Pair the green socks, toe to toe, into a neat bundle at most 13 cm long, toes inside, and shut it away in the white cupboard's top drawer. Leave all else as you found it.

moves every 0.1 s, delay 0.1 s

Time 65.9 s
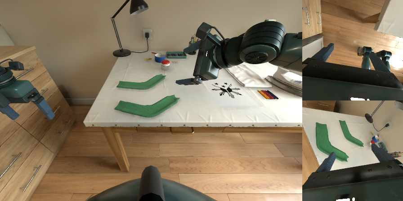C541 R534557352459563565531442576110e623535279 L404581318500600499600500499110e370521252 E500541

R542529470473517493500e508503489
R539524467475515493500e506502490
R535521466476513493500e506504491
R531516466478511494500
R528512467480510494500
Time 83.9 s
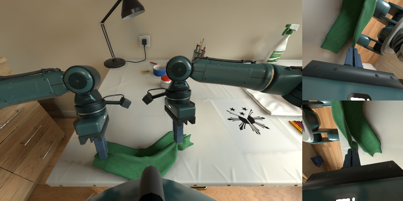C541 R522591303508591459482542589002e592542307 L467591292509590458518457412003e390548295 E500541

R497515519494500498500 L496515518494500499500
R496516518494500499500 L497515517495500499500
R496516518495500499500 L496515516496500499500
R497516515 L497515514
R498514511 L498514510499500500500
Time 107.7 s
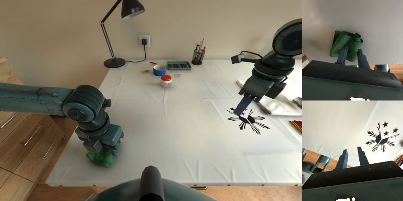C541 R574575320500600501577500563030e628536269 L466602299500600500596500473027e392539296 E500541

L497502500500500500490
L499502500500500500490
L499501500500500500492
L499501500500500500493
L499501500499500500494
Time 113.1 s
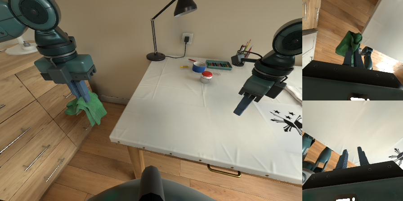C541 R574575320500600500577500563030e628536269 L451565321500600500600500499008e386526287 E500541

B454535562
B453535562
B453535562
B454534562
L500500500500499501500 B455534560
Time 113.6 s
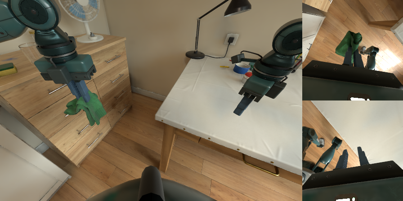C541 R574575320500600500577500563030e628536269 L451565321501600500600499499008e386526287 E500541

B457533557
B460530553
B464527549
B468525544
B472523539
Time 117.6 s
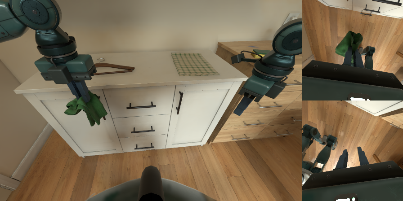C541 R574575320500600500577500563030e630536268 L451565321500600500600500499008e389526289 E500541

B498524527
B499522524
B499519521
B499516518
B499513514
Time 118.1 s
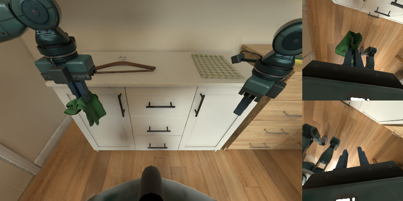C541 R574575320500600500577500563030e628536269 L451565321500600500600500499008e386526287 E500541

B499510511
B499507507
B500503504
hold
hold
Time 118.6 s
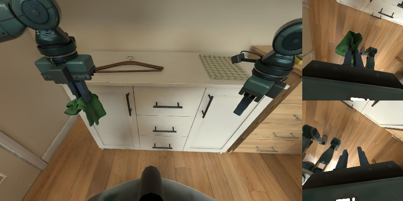C541 R574575320500600501577500563030e628536269 L451565321500600500600500499008e386526287 E500541

hold
hold
hold
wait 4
R492508507505496498515
R484516516510493495500
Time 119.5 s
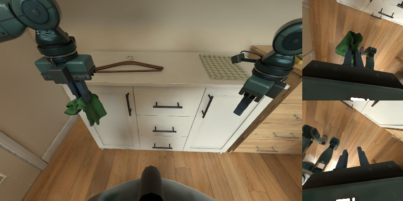C541 R574576320500600501577499564031e628536270 L451565321500600500600500499008e386526287 E500541

R477523523513490493500
R472527527516487492500
R470528529518486491500
R469528530519486491500
R468529530519485491500
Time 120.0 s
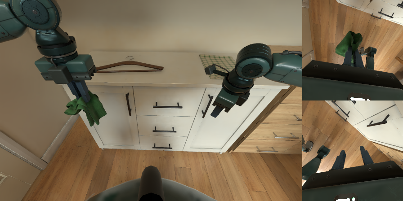C541 R562587332510596526562473574045e622538280 L451565321500600500600500499008e386526287 E500541

R468529530519485491500e476511528
R468528530519485491500e473513528
R468527530519486491500e472516526 Le500499500
R467528529519486491500e471519524
R467528529519485491500e469520522
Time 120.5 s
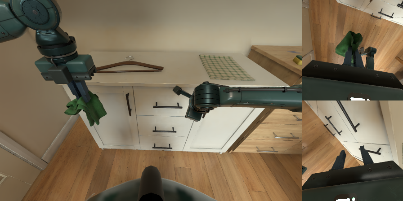C541 R544603348513579560534440572045e609545296 L451565321500600500600500499008e386526287 E500541

R468526529518486491500
R469525527517487491500
R474521522515489493500
R480516516511491495500
R490508509506495497500
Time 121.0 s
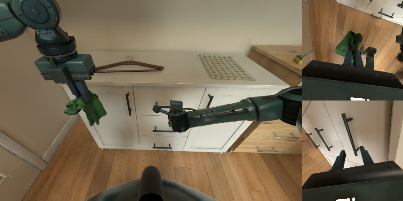C541 R527617363505553585505415553045e591557306 L451564321500600500600500499008e386526287 E500541

hold
hold
hold
R500500500
R500501502
R499507512
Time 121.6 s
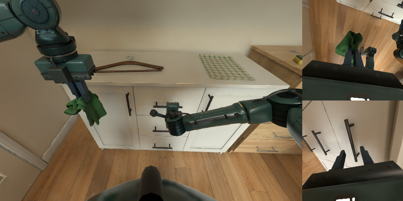C541 R525618365504550587502413550045e591558306 L451564321500600500600500499008e386526287 E500541

R499512521
R499514525501500501500
R499514524e490505503
R500513521
R501509517
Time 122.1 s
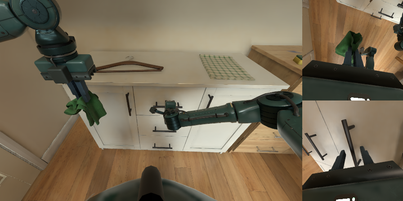C541 R524624376504549587503413549045e586561307 L451564321500600500600500499008e386526287 E500541

R501505510
hold
hold
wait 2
R500500500500500500460
R500500500500500500460
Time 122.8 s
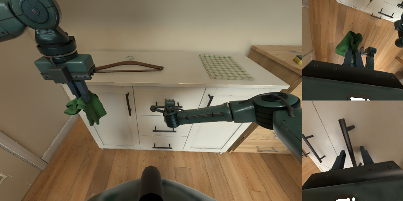C541 R525626380503549587503413549045e584562308 L451564321500600500600500499008e386526287 E500541

R500500500500500500460
hold
hold
hold
hold
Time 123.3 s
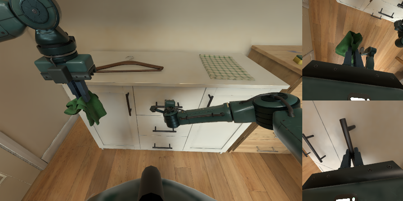C541 R525627379503550587503413549012e584562308 L451564321500600500600500499008e386526287 E500541

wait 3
R500499494
R499499481
R498499467
R498499455
R498499453
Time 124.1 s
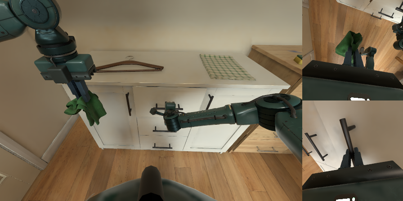C541 R524627370503549587503413549012e588564306 L451564321500600500600500499008e386526287 E500541

R498499455
R498499456
R498499455
R498500455
R498500455499500499500
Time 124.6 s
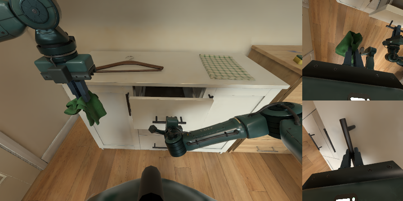C541 R524626349503549587503413549012e591568303 L451564321500600500600500499008e386526287 E500541

R498500455
R498500455
R498500458
R498500465
R499500477
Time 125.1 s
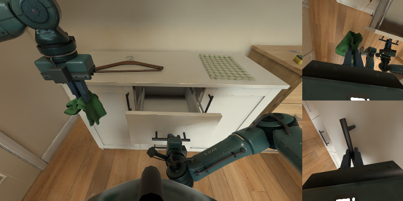C541 R523626324504549587503413549012e588578300 L451564321500600500600500499008e386526287 E500541

R499500490
hold
hold
hold
L502500501
L511500509
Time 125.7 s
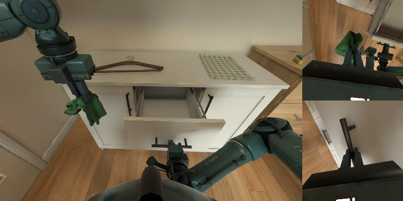C541 R522626320504550587503413549012e588579300 L451564321500600500600500499008e386526287 E500541

L523500518500500500500
L534501526
L541501531500501500500
L544501533
L544501534e545494526
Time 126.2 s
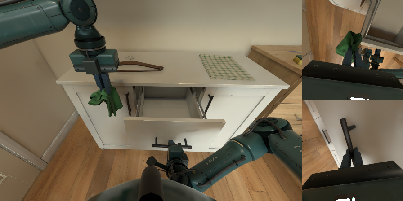C541 R522626320504550587503413550012e588579300 L467565333499600499600501498008e399524298 E500541

L544501534e546494522
L544501534501501499500
L544501533
L543504533
L539515530
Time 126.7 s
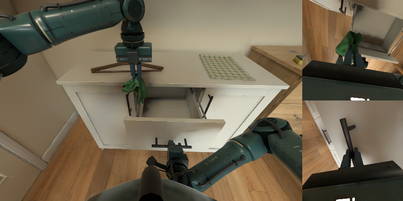C541 R522627320504550587503413550012e588579300 L491566351500600499600500497008e426523311 E500541

L533528526
L520541517501501500500
L509551508e507523505
L501556503e497524504
L499556501e495526503
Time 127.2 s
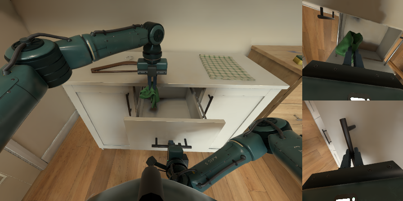C541 R522627320504550587503413550012e588579300 L504588360500600500600500496008e443534315 E500541

L499556500e498529503
L500555500e501528502
L500555500e504527501
L500554500500499500500
L504550500
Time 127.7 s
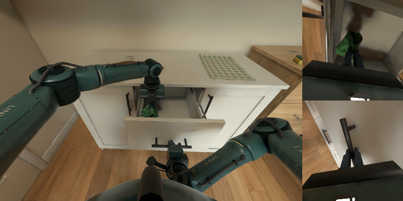C541 R522627320504550587503413550012e588579300 L503615360500600500600500496008e443546316 E500541

L511543500
L519529500
L525517499
L528512499
L528512499
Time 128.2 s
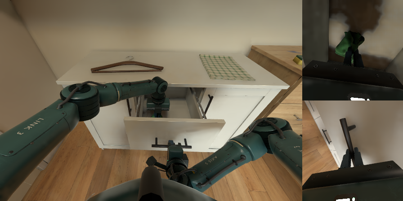C541 R522627320504550587503413550012e588579300 L512633360500600499600500496008e454558314 E500541

L525513500
L522513500
L518513500
L514512499
L508507499
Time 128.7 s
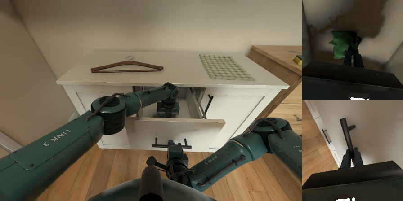C541 R522627320504550587503413550012e588579300 L524639359500600500600500496008e473564307 E500541

hold
hold
L500501501
hold
hold
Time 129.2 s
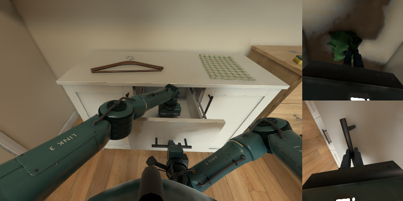C541 R522627320504550587503413550012e588579300 L526641359500600500600500496008e479565304 E500541

hold
L500500500500500500537
hold
hold
hold
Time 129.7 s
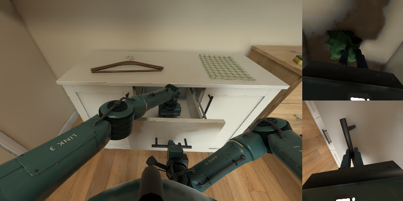C541 R522627320504550587503413550012e588579300 L526641359500600500600500496028e479565304 E500541

hold
hold
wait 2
L500499500
L500492500
L500482500
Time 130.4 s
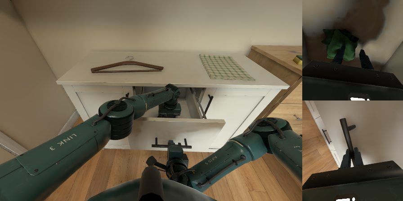C541 R522627320504550587503413550012e588579300 L526639359500600500600500496045e477564305 E500541

L500472500
L500464500e483476512
L500455500
L500449500
L500447499
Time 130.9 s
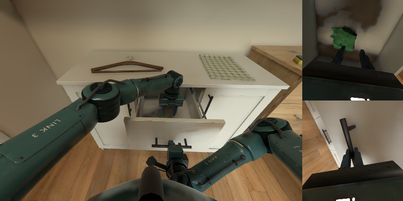C541 R522627320504550587503413550012e588579300 L526621359500600500600500496045e470555310 E500541

L499447499
L498447497
L495448493e488468503
L490451486
L485457481
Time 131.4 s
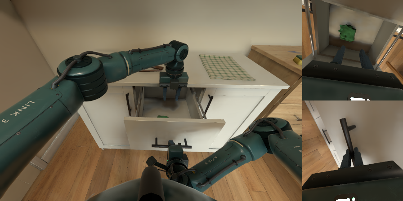C541 R522627320504550587503413550012e588579300 L523590356500600500600500496045e461536313 E500541

L484466480
L487477484
L493488491
hold
hold
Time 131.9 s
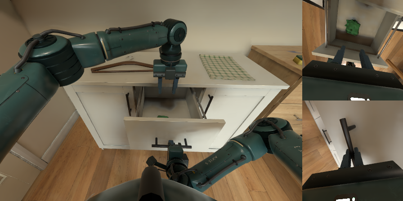C541 R522627320504550587503413550012e588579300 L518579349500600500600500496045e452530314 E500541

L500501500
hold
R498500500 L498500500 B500499500
R496500500 L497500500 B500497500
R494500500 L495500500 B500495500
R492500500 L494500500 B500494500
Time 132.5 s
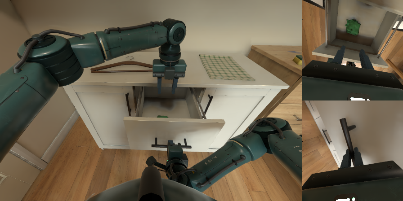C541 R522627320504550587503413550012e587579300 L517579349500600500600500496045e451530314 E500541

R491500500 L491500500 B500492500
R489500500e488501504 L489500500 B500490500
R487500500 L488500500 B500488500
R486500500 L488500500 B500487500
R485500500 L486500500 B500486500
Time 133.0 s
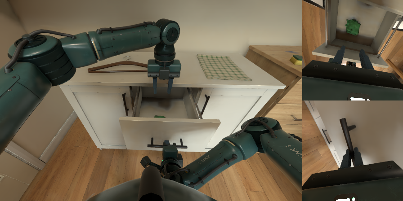C541 R516627320504550587503413550012e582581302 L512579349500600500600500496045e445530315 E500541

R484500500 L485500501 B500486500
R483500500 L484500500e485497499 B500485500
R482500500 L484500500 B500484500
R482500500 L483500500 B500484500
R482500500 L483501500 B500484500
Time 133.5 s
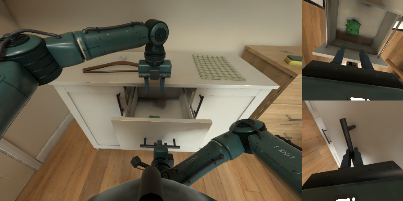C541 R509627320505550587503413550012e574583302 L504580350500600500600500496045e438530314 E500541

R482500500 L483500500 B500484500
R482500500 L485500500 B500484500
R483500500 L485500500 B500485500
R484500500 L485500500 B500486500
R485500500e487499502 L486500500 B500487500
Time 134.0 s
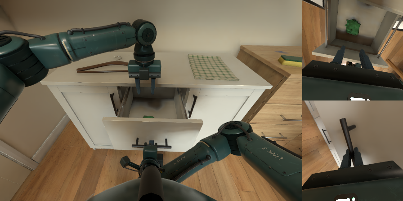C541 R500627320505550587503413550012e565586302 L495580350500600500600500496045e429530313 E500541

R486500500 L488500500 B500488500
R487500501 L489500500 B500489500
R489500501 L491500500 B500491500
R491500501 L492500500 B500493500
R493500500 L494500500 B500494500
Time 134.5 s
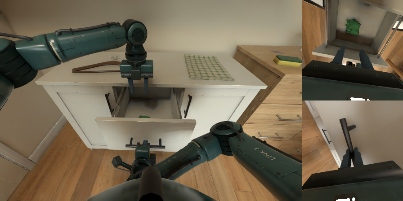C541 R494627320505550586503413550012e560586302 L489580350500600500600500496045e424531312 E500541

R495500500 L496500500
R497500500 B500498500
hold
hold
hold
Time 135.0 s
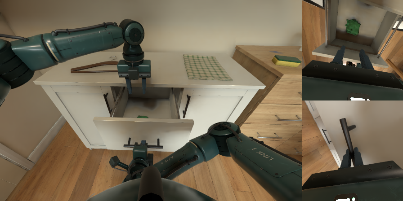C541 R493627320505550586503413550012e558586302 L488580350500600500600500496045e423531312 E500541

R500500500500500500500 L495508509500500500497
L491517517
L488527522
L489534523
L491540517
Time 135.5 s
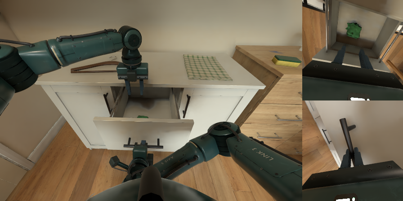C541 R493627320505550586503413550012e559587302 L485586356500600499600500496042e423535313 E500541

L494544509
L497546504e499520501
L498546502e499519499
L498545501501500500500e503520501
L498544501
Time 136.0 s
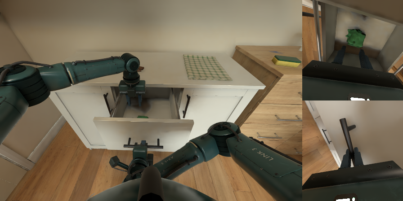C541 R493626320505550586503413550012e559586302 L482612361500600499600500496042e424548313 E500541

L498537501
L499529501
L499515501
hold
hold
